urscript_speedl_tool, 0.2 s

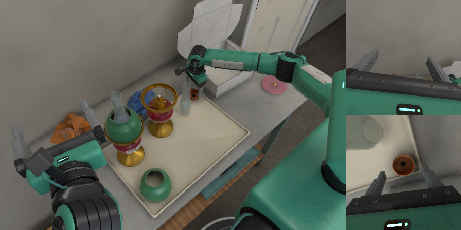R 111 1024 890, 0 100 0, -53 0 85, 82. L -212 410 278, -48 7 88, 88 -2 48, 110. Base. Camera 1101, 0 82 58, 100 -1 0

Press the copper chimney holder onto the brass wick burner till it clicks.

speedl(in_tool([-0.003, 0.000, 0.057, 0.00, 0.00, 0.00]), a=5) # right
rq_move(66) # right
speedl(in_tool([0.000, 0.000, 0.000, 0.00, 0.00, 0.00]), a=5) # left
rq_move(0) # left
set_base([0.000, 0.000, 0.00])
